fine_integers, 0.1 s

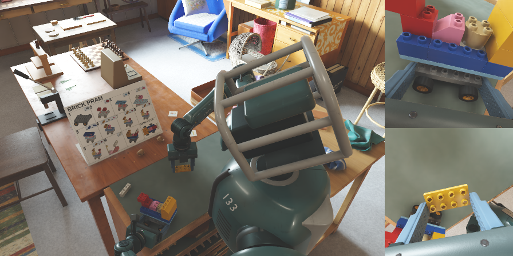R 274 -364 168, 0 1 -100, -98 -21 0, 63. L 368 -193 39, -31 -84 -44, -94 34 1, 95. Base. Camera 169 450 1055, 6 -77 -64, -100 -7 -1
27412,-36356,16780,-24360,19742,19,6313,36849,-19301,3887,12153,-17229,7517,9478,0,0,0

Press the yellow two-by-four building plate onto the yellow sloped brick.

29721,-32276,17480,-27287,15452,35,5386,36855,-19197,3525,12222,-17278,7479,8300,-4,2,0
